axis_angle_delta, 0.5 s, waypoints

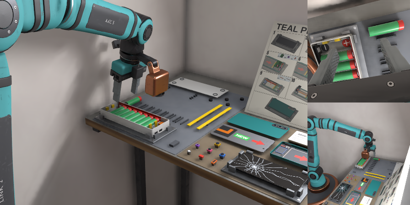R 687 -163 865, 14 19 -97, 81 -58 0, 69. Camera -405 -367 1337, 90 10 -41, 10 -100 -2

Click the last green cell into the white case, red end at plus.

position: 5.4 -1.9 -1.1; rotation: 0.79 -0.61 -0.02 6.4; gripper: 7.6
